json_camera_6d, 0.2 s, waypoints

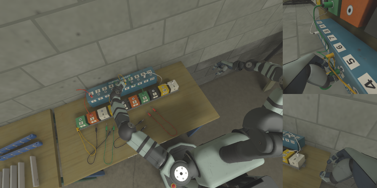R 496 -154 993, -51 52 69, -24 -85 47, 15, tips 13 20 104, 12 59 106, 6 36 62, -8 34 55. L -177 -68 1141, -49 -19 85, -74 60 -29, 6, tips 12 -26 104, 13 -53 105, 5 -36 59, -8 -34 52. Base. Camera 1915, -6 -46 -89
{"right": {"position": [0.496, -0.154, 0.993], "rotation": [-0.829, -0.074, -0.554, -0.236, -0.852, 0.468], "gripper": 0.015, "thumb": [0.013, 0.020, 0.104], "index": [0.012, 0.059, 0.106], "middle": [0.006, 0.036, 0.062], "ring": [-0.008, 0.034, 0.055]}, "left": {"position": [-0.177, -0.068, 1.141], "rotation": [0.453, 0.776, 0.438, -0.744, 0.600, -0.293], "gripper": 0.006, "thumb": [0.012, -0.026, 0.104], "index": [0.013, -0.053, 0.105], "middle": [0.005, -0.036, 0.059], "ring": [-0.008, -0.034, 0.052]}, "base": [0.000, 0.000, 0.000]}

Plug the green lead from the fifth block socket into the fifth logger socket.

{"right": {"position": [0.496, -0.154, 0.993], "rotation": [-0.829, -0.074, -0.554, -0.237, -0.852, 0.467], "gripper": 0.015, "thumb": [0.013, 0.019, 0.105], "index": [0.012, 0.059, 0.105], "middle": [0.006, 0.036, 0.062], "ring": [-0.008, 0.034, 0.055]}, "left": {"position": [-0.180, -0.081, 1.127], "rotation": [0.475, 0.761, 0.442, -0.742, 0.616, -0.263], "gripper": 0.006, "thumb": [0.013, -0.028, 0.104], "index": [0.013, -0.055, 0.105], "middle": [0.005, -0.037, 0.062], "ring": [-0.008, -0.034, 0.055]}, "base": [0.000, 0.000, 0.000]}
